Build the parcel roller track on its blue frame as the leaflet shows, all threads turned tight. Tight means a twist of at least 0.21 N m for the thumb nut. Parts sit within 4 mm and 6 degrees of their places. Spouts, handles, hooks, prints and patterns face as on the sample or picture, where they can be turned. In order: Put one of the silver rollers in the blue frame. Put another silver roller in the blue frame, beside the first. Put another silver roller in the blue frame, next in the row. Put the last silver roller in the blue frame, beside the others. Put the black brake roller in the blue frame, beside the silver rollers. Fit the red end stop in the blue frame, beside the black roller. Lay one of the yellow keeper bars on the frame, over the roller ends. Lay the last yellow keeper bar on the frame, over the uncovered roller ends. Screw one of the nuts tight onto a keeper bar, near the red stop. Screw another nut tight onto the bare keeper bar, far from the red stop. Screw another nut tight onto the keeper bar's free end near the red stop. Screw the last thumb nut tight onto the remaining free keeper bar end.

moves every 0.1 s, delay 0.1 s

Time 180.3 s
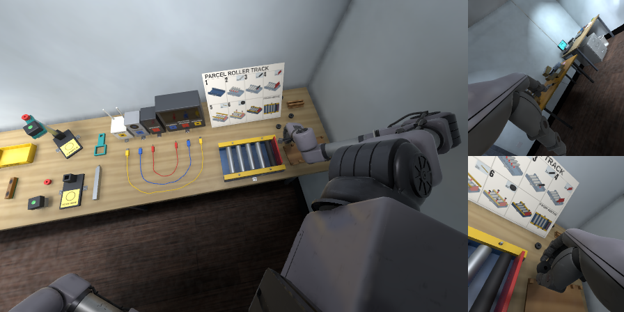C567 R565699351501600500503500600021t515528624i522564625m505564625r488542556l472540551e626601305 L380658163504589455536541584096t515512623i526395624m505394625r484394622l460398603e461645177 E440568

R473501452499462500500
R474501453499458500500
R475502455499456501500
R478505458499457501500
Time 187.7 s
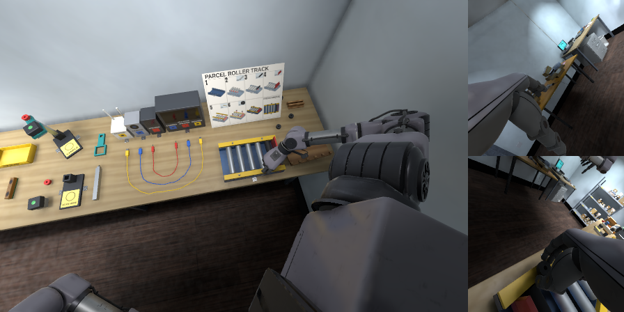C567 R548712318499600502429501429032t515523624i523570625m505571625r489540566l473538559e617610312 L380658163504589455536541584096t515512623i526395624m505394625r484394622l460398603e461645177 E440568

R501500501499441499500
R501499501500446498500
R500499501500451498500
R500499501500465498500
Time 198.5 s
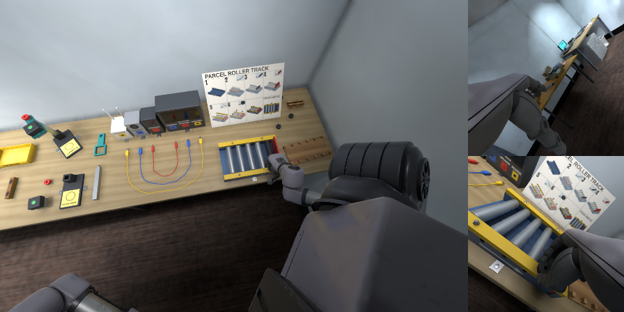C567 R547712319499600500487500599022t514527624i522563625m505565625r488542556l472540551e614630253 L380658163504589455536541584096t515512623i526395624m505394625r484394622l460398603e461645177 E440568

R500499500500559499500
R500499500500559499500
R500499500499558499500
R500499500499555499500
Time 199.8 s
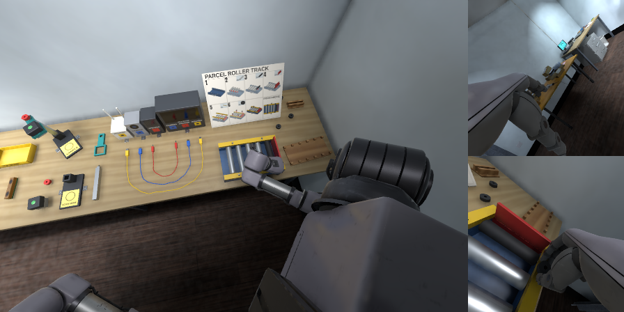C567 R548712320500600500598500519023t515527624i522564625m505565625r488543555l472540550e582650261 L380658163504589455536541584096t515512623i526395624m505394625r484394622l460398603e460645177 E440568

R499499499500490500500
R499499500500485500500t500499500m500501500
R499500500500476500500t500499500i500501500m500501500
R499500500500465500500t500496500i500503500m500504500
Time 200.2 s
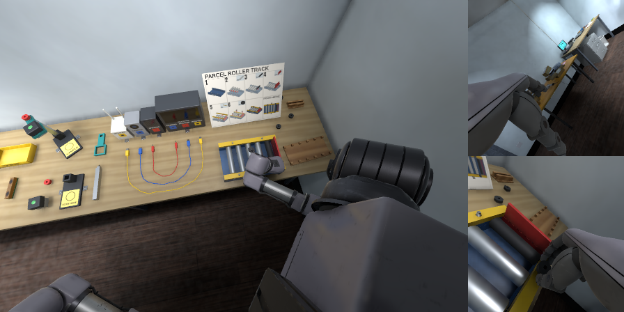C567 R547712320500600500593500536026t515526624i522566625m505567626r488542556l472539551e583649258 L380658163504589455536541584096t515512623i526395624m505394625r484394622l460398603e461645177 E440568

R500501499500453500500t500497500
R500500499500445500500t500499500
R500500499501443501500i500502500r500499504l500499503
R500500499501441501500i500502500r500499505l500499504
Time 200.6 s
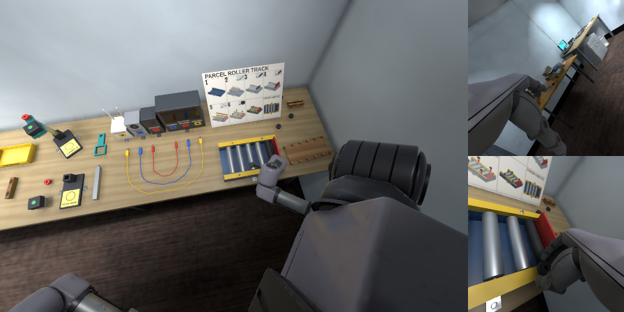C567 R547712319501600500540500592032t515523624i522569626m505571626r488541557l472539552e598640247 L380658163504589455536541584096t515512623i526395624m505394625r484394622l460398603e461645177 E440568

R501500499500441501500r500499506l500499505
R501499499500441501500r500499505l500499505
R500499499500441501500t500499500r500499504
R500499499500444501500
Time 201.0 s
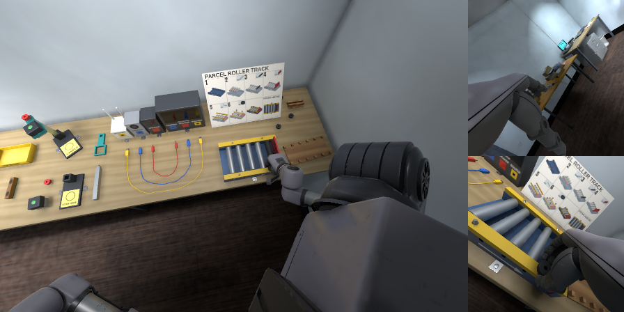C567 R547712319501600500468500595032t515524624i523571626m505571626r489540564l473538558e613630252 L380658163504589455536541584096t515512623i526395624m505394625r484394622l460398603e460645177 E440568

R500499500500450501500l500500501
R501499500499455501500r500500501
R500500500499458501500
R501500500500459500500
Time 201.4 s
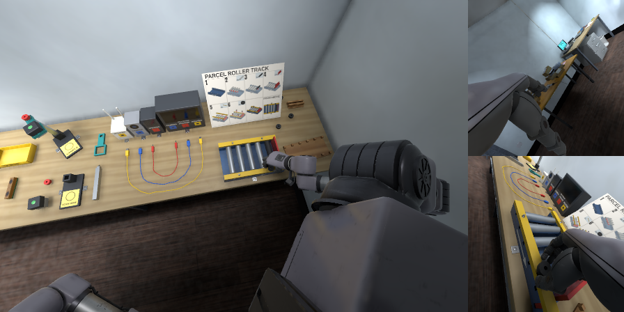C567 R547712318500600500410500544033t515523624i523571626m505571626r489540566l473538559e626617275 L380658163504589455536541584096t515512623i526395624m505394625r484394622l460398603e460645177 E440568

R501500501500460500500
R501500500499460500500
R500499500499459500500
R500499500499458499500
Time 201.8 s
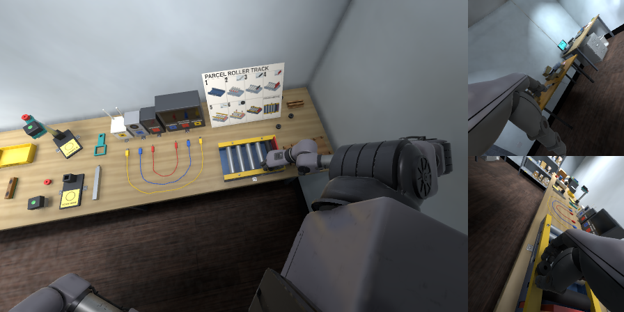C567 R548712318500600501400500495033t515523624i523571626m505571626r489540566l473538559e626611292 L380658163504589455536541584096t515512623i526395624m505394625r484394622l460398603e461645177 E440568

R501499500499453499500
R501499500499446500500
R500499500499442500500
R500499500498442499500
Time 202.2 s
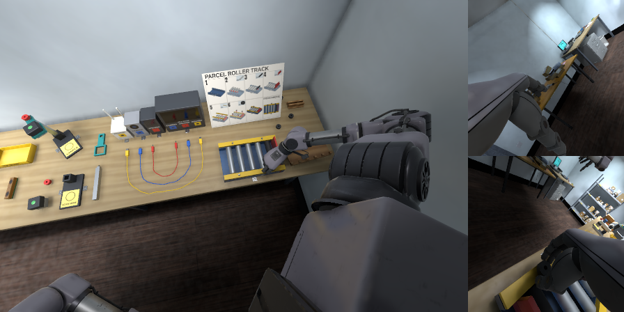C567 R548712319499600502427500432033t515523624i523571626m505571626r489540566l473538559e619608311 L380658163504589455536541584096t515512623i526395624m505394625r484394622l460398603e461645177 E440568

R500500500499441499500
R500500501499441499500
R501500501500447498500
R500499501500454498500
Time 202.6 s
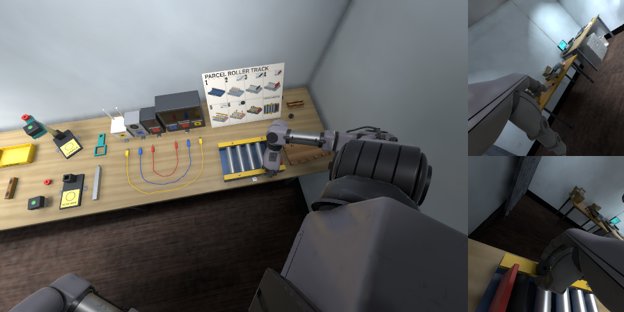C567 R548712319498600500500500400033t515523624i523571626m505571626r489540566l473538559e607625307 L380658163504589455536541584096t515512623i526395624m505394625r484394622l460398603e461645177 E440568

R500499501500470498500
hold
hold
hold
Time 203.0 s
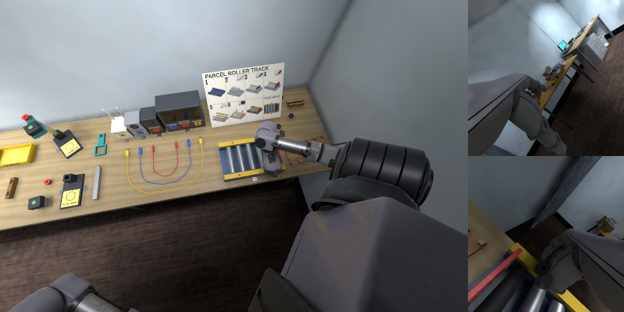C567 R548712319499600500535500406033t515523624i523571626m505571626r489540566l473538559e598636299 L380658163504589455536541584096t515512623i526395624m505394625r484394622l460398603e461645177 E440568

hold
hold
R501500501500502500500t500503500i500496500m500496500
R501500500500505500500t500505500i499494500m500494500
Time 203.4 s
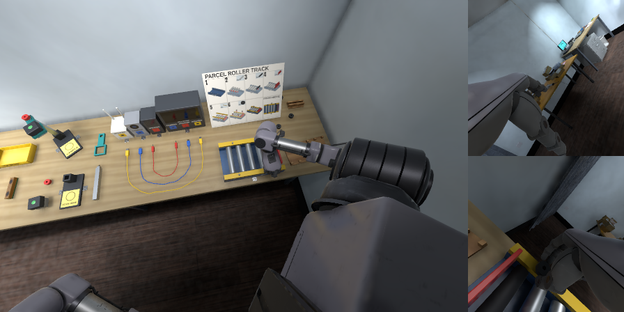C567 R548712319500600500534500406033t515523624i523570626m505571626r489540566l473538559e598637299 L380658163504589455536541584096t515512623i526395624m505394625r484394622l460398603e461645177 E440568

R501500500500509500500i499494500m500494500
R500500500500512500500t500499500i499494500m500494500
R501500500500521500500t500499500i499494500m500494500
R500501500500532500500t501504499i500498499m500498499
